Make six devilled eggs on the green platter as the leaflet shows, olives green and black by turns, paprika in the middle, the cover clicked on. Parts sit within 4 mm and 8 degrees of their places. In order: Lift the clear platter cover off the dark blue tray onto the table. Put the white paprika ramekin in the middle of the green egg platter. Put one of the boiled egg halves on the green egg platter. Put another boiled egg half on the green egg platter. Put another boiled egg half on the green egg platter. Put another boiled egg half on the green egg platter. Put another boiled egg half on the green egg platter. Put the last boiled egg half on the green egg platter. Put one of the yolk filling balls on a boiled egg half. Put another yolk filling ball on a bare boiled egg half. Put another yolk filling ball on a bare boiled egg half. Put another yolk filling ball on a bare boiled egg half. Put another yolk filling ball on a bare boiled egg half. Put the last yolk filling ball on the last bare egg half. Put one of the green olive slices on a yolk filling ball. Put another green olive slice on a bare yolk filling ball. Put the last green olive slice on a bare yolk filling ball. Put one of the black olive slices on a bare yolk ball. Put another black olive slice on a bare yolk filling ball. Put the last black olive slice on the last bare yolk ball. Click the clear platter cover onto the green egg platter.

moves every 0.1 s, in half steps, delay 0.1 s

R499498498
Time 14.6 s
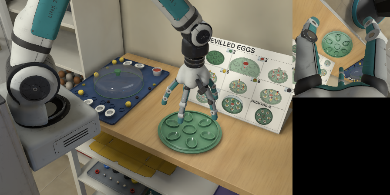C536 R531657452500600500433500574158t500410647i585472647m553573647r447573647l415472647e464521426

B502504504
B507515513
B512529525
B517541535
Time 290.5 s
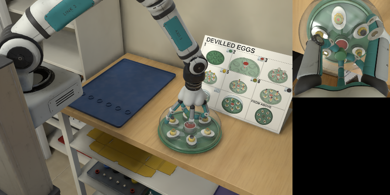C536 R536699486498600503550504414026t500477632i591470644m512516631r487517632l409470644e480553469

R497486500m497496497r504495496
hold
hold
hold
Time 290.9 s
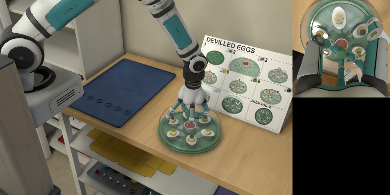C536 R536698486499600502550503414026t500478632i589471645m512517633r487517633l411471645e479552469

R497494500t500503498m497496497r503496497
Rt500501499m499499499r501499499
Rt500499500m500501500r500501500
Rm501501500r499501500
Rt500499500m501501500
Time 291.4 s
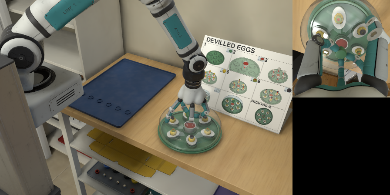C536 R536698486499600502550502414028t500477632i589471645m512517633r487518633l411471645e479552469

Rt500499500m501501500r499501500
Rt500497500i503499499m502503500r498503500l497499499
Rt500493500i510497495m504506500r496506500l490497495
Rt500493500i513496493m505506500r496506499l484495491
Ri513496492l485495490
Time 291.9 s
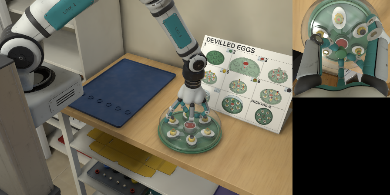C536 R536697487499600502550502414035t500474632i592470643m515520633r485521633l408470644e479552469

Ri512496491l488496491
Ri511496492r499501500l491497493
Rl494498495
Ri505498496
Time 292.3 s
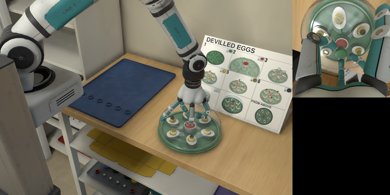C536 R536697486499600502550502414045t500469632i607465634m518524633r482525633l391465633e479552469

Rl498499498
Ri501500499
hold
R497496500
R497480500
R497462500t500498502m501502501r499502501
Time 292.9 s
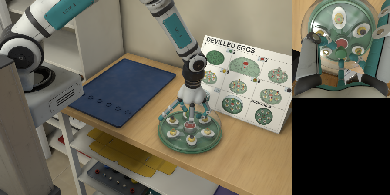C536 R535697486499600502550502414046t500469632i612464630m518525633r482525633l387463629e479551469

R492440496t500494506m503505505r496505505
R482426494t500492509m505508509r495507509
R464422488t500490511m505506510r495506510
R446426485t500491509m504505507r497504507
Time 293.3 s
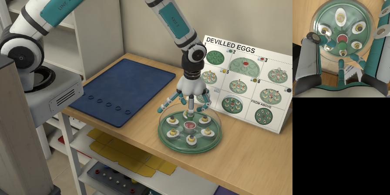C536 R535688486499600502550502414053t500465636i613463629m520527636r480528636l387463629e473543468

R431438479m504505506r496505506
R424452477m503504503
R434468479
R452482485m500501500
